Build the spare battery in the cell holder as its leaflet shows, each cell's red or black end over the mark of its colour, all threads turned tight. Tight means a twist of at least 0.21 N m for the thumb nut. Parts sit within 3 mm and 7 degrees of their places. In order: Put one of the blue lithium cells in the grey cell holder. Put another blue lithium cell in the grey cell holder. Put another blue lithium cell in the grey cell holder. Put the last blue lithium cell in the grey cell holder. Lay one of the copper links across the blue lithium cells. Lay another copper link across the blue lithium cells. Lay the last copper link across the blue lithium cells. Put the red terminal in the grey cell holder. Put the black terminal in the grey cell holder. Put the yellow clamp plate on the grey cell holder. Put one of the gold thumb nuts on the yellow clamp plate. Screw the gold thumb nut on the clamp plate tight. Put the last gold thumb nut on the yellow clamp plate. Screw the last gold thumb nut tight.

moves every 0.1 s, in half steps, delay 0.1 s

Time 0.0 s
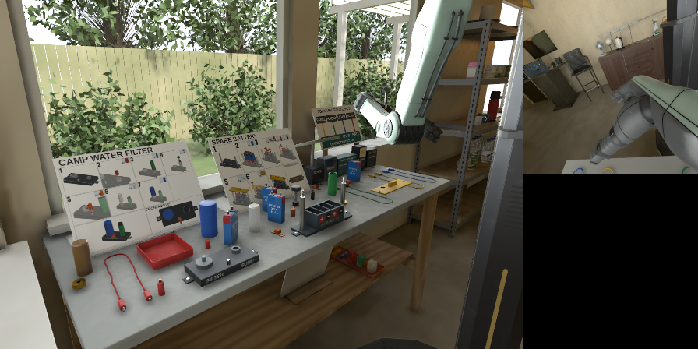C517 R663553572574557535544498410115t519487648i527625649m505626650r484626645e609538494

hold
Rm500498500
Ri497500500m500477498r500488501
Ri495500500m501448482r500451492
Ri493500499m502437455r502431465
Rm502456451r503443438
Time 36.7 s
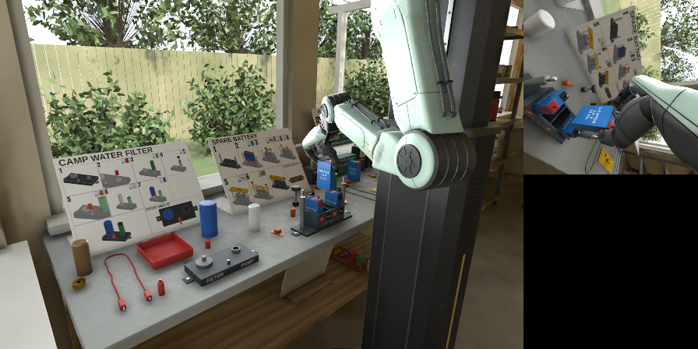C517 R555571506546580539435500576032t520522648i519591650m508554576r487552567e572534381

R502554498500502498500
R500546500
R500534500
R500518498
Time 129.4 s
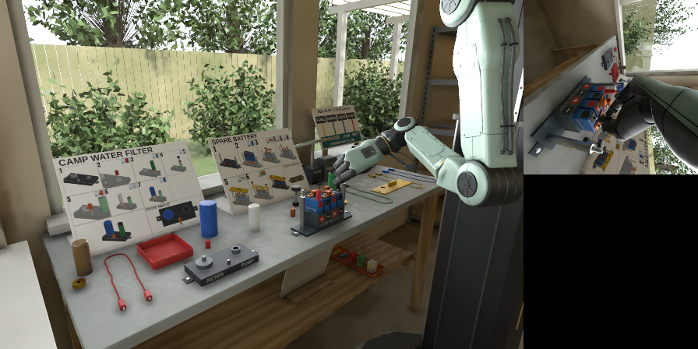C517 R566584507453570553423496437002t519540648i522569650m508554576r486552568e623557415

R500504498
R502508498498500498500t503512496
R502508498
R500506500
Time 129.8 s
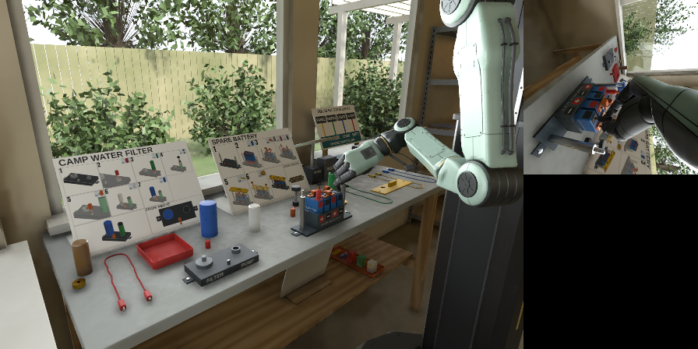C517 R566585507454571553423496437002t520540648i522569650m508554576r486552568e623557415

R500506500
R500504500
R500506500
R500508500
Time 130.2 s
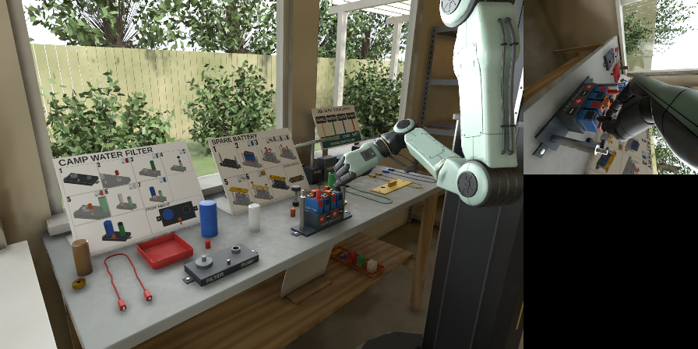C517 R566586507454571553423496437002t520540648i522569650m508554576r486552568e623557415

R500508498
R500506500
R500506500
R500504500
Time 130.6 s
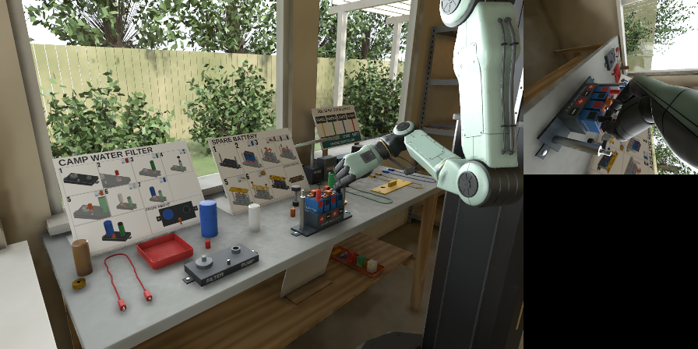C517 R566588507453571553423496437002t520540648i522569650m508554576r486552568e623557415

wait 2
Rt502506498i501494498
Rt501500500i500499500
Rt500499500i500501500
hold
Rt500499500i500501500
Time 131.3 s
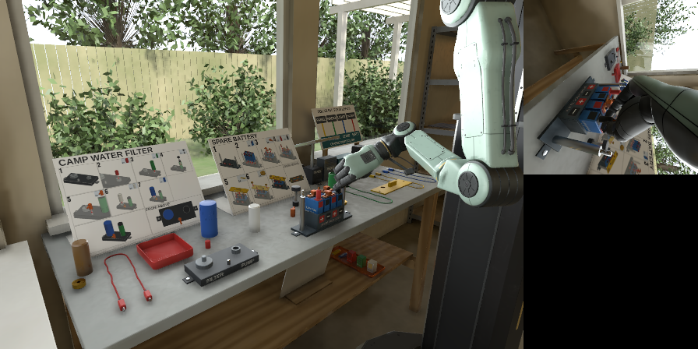C517 R566588507454571553423496437004t519538648i522570650m508554576r486552568e623557414

Ri500501500
Rt500495500i499505500m500500501r500500501
Ri499507499m500501504r500498505
Ri499505500m500499508r500499506
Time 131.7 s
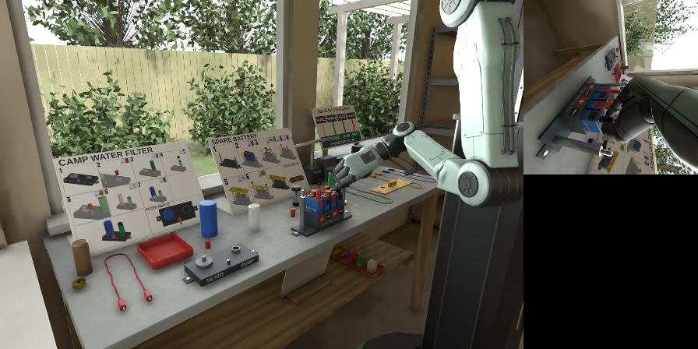C517 R566588507454571553423496437011t519534648i521575650m508554578r486551569e623557415

Rt500500501m500496507r500499506
Rt500502500m500499507r500499506
Rm500500506r500498505
R500498500t500501500r500498504
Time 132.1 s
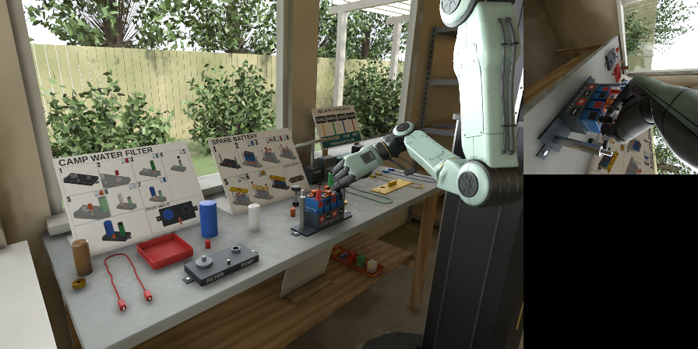C517 R566588507454571553423496437011t519535649i521577650m508552586r486550577e623557415

hold
R500488500
R500470500
R503454504498506500500t500497500i499503500
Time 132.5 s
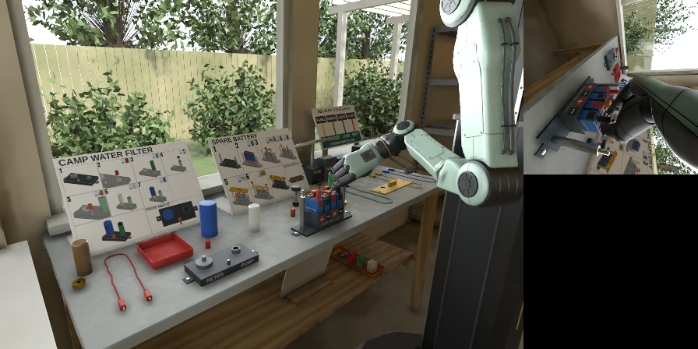C517 R566586507454571553422496437010t519535649i521577650m508552589r486548580e623557415

R511446511494518497500t500496500i499504500
R518452518493534495500
R523470527491546493500
R526486532487552492500
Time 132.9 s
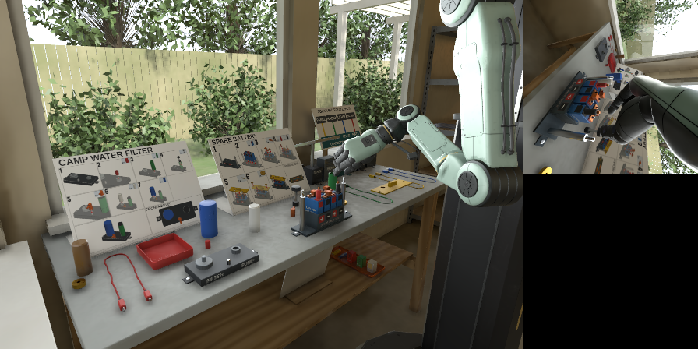C517 R570575511470576557410496457016t519531649i520581650m508552589r486548580e624556414

R528494534487556494500
R528498534486556496500
R528500536486556496500
R528502536486556498500
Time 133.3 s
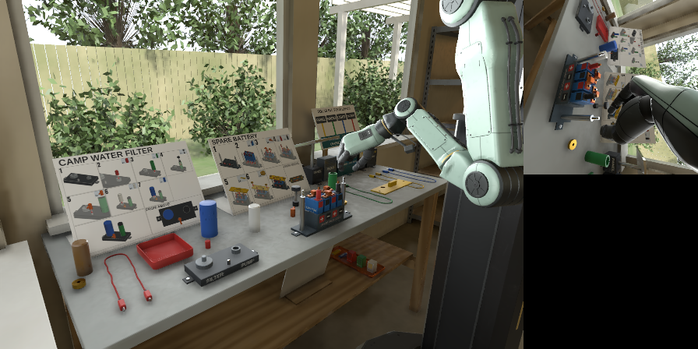C517 R578575519498584555400498499016t519531649i520581650m508552589r486548580e627556414

R530502536486556500500
R529504538486556500500
R529506540486556502500
R529506540487554504500
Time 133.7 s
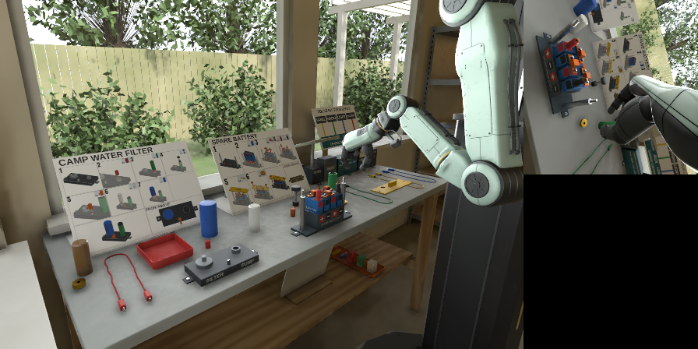C517 R585576526517590541409499542016t519531649i520581650m508552589r486548580e628558420

R531508538487554504500
R531508538487556506500
R533508539489556507500
R533510539489556509500
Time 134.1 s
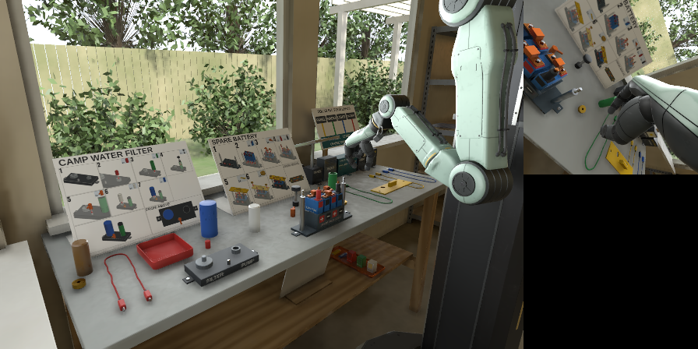C517 R591578533525594524431500572016t519531649i520581650m508552589r486548580e626560427

R533510539491556511500
R533510539491554511500
R535510539493554511500
R535510539495556511500
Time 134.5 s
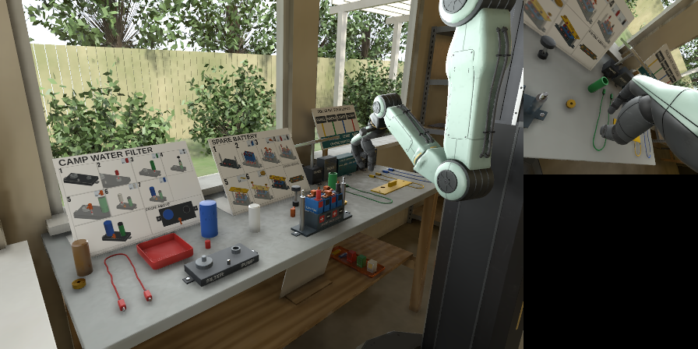C517 R599580541523597506467502594016t519531649i520581650m508552589r486548580e623561436

R536510537495556511500
R536512537496556514500
R536512537498554514500
R538512535500554512500
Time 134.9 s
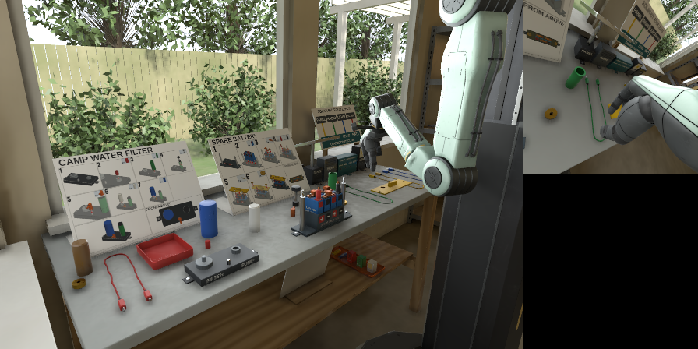C517 R607583550510599494514505599016t519531649i520581650m508552589r486548580e619562448

R536512533502556512500
R534512533504556515500
R534510533504554513500
R536512533507554511500
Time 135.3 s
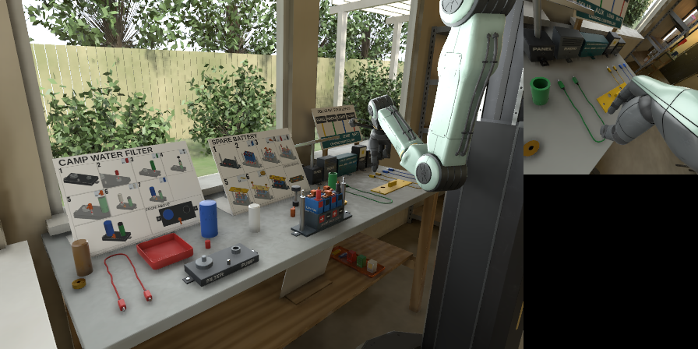C517 R615585558496600495554507584016t519531649i520581650m508552589r486548580e618561456

R534512533509556511500
R532512530509556511500
R532512530511554511500
R532514530511554509500
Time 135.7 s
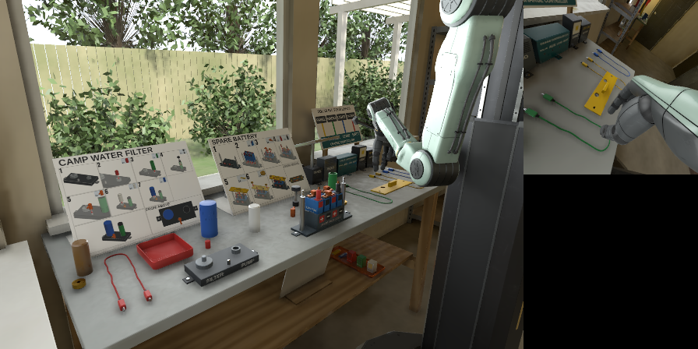C517 R621588564487599503581508558016t519531649i520581650m508552589r486548580e618561461

R532514530511556507500
R530512530513556506500
R528512530513554506500
R528514530514554504500
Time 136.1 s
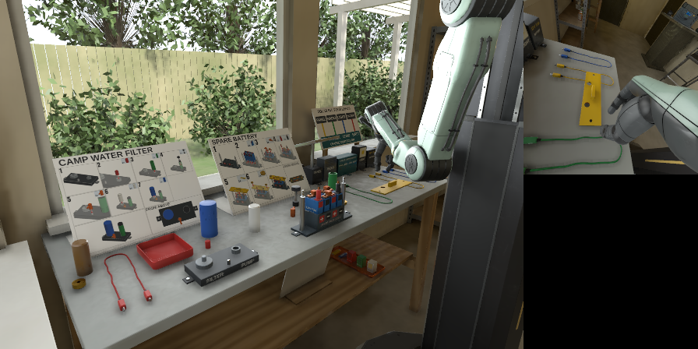C517 R629591573486597521598511515016t519531649i520581650m508552589r486548580e617559471

R528514530514554502500
R526514530514556502500
R526514530514556500500
R526516530514554498500
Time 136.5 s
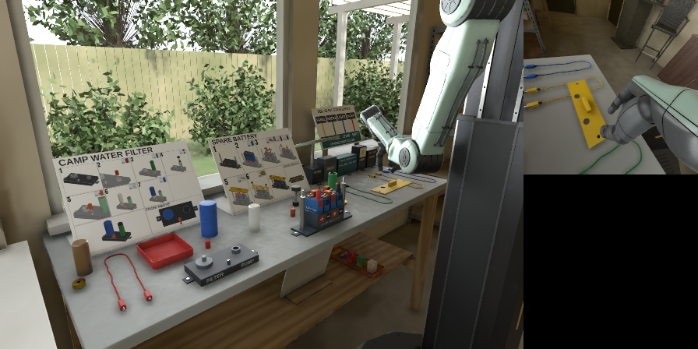C517 R635594580497594535596513474016t519531649i520581650m508552589r486548580e616556481

R524516529514554498500
R524518531515556496500
R524518533515556494500
R522520531513552494500
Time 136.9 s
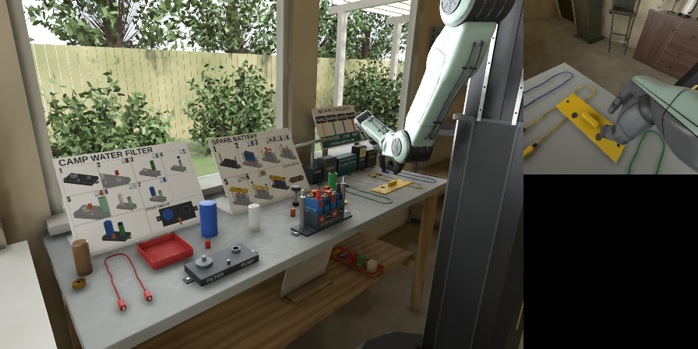C517 R641598587514590542580515442016t519531649i520581650m508552589r486548580e615552490

R519522527511546495500
R516522518506534497500
R509524509504520499500
R503522504502508498500
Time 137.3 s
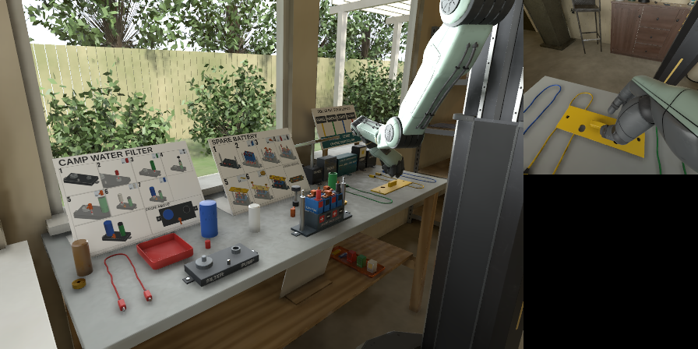C517 R646603592531586541559517421016t519531649i520581650m508552589r486548580e614543505

R502512502500502500500
hold
hold
hold
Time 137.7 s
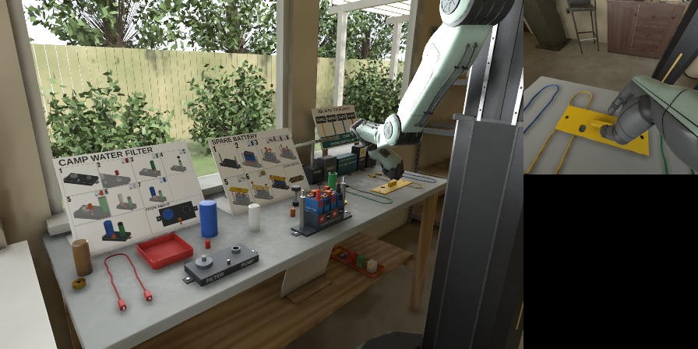C517 R646605592532586541557517420016t519531649i520581650m508552589r486548580e614542507

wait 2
R505508509
R512518516502500500500
R510526515
R507532509
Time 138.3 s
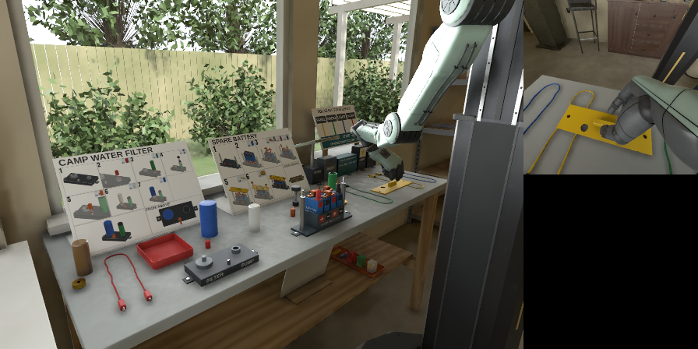C517 R648608595532585541557517420016t519531649i520581650m508552589r486548580e615539510

R503528504
R500522500
R498512500
hold
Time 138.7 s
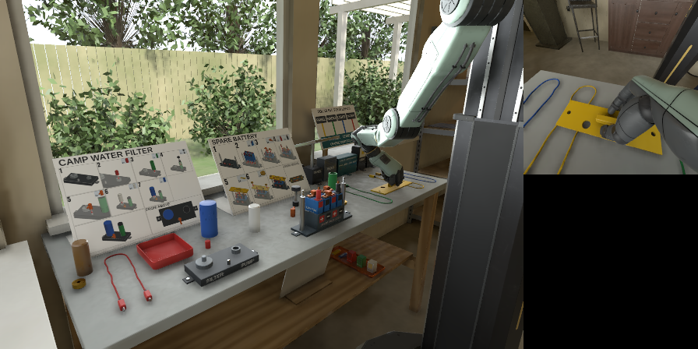C517 R648614595532585541557517420016t519531649i520581650m508552589r486548580e615537513

hold
Rt500503500i500497500
Rt501506500i501494500
Rt500506500i501494500
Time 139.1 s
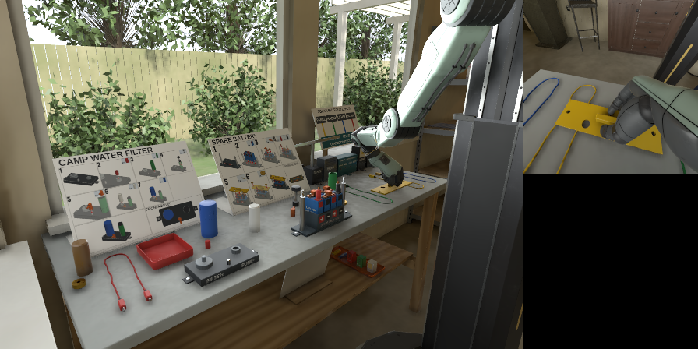C517 R648614595532585541557517420014t519533649i520579650m508552589r486548580e615537513

Rt500505500i501494500
Rt500504500i501494500
Rt500504500i501494500
Rt500504500i501494500
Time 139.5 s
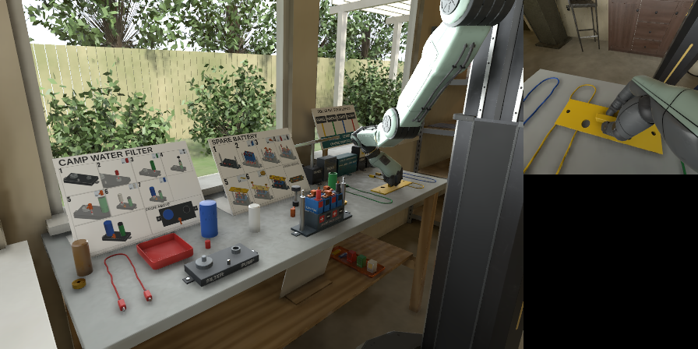C517 R648614596532585542557518420003t520539649i522571651m508552589r486548580e615537513

Rt500502499i500497499
Rt500506498i500494497m500500499r500500499
Rt501510497i501490496m500500496r500500496
R500496500t501512496i502489496
